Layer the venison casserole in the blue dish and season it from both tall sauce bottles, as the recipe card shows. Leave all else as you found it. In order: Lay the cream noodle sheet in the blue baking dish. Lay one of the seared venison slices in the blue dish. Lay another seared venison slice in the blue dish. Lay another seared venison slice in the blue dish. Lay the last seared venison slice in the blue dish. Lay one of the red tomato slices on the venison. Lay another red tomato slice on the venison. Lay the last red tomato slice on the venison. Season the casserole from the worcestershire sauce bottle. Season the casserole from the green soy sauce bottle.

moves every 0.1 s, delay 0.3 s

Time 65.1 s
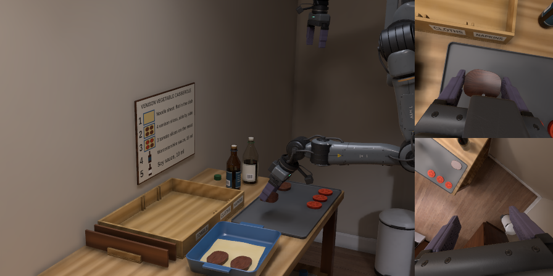C516 R612561816493600501469497595094e691486822 L549677688456587524549500587071e657623639

L471499455500497500500
L471499454500497501500
L471499454500497501500
L471500454499497500500
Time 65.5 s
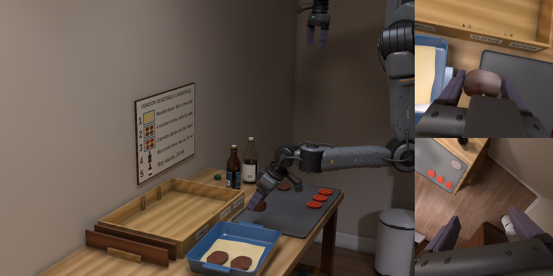C516 R612561816493600501469497595094e691486822 L536677668455586523546500589071e650625645

L471502455
L473507457500498500500
L479519465
L485529475500499500500
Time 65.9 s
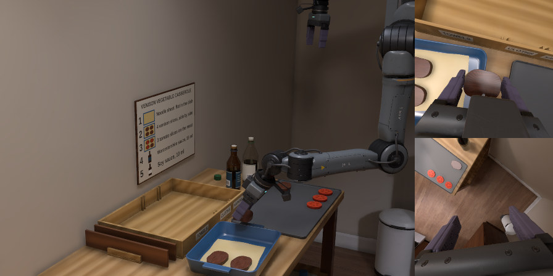C516 R611561816493600501469497595094e691486822 L523677648454586521542500591071e636625643

L491531484
L494527489
L497520494
L499514498500500500515
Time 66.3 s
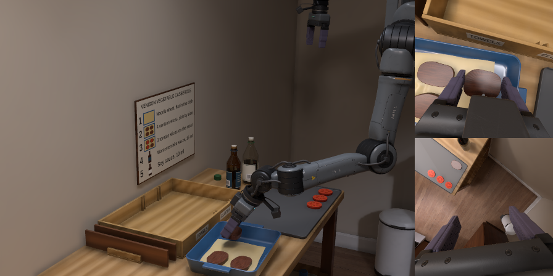C516 R612561816493600501469497595094e691486822 L515687634454586521541500591071e625623635

L500508500
hold
hold
hold
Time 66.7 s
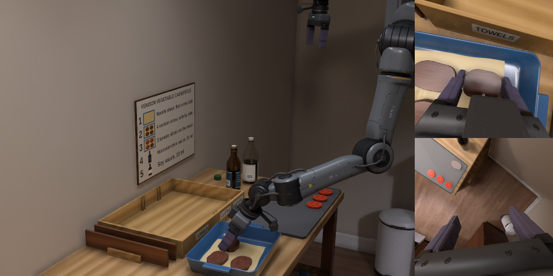C516 R611561816493600501469497595094e691486822 L513695632454586521541500591072e621622632

hold
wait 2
L501494502
L502486504e506503507
L505476510
